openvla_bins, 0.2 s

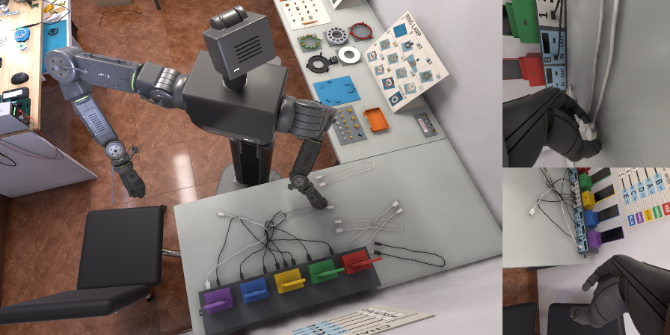R -442 100 1113, -26 65 71, 77 59 -25, 15, tips 13 20 105, 13 59 105, 6 37 62, -8 34 55, -18 33 50. L 335 163 1348, 69 13 71, -21 -90 37, 16, tips 12 -19 104, 12 -59 105, 5 -36 63, -8 -34 55, -18 -33 50. Base. Camera 2103, -1 -38 -93

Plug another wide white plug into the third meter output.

128 128 128 128 128 128 49 128 128 128 128 128 128 128 128 128 128 128 128 128 128 128 128 128 128 128 128 128 49 128 128 128 128 128 128 128 128 128 128 128 128 128 128 128 128 128 128
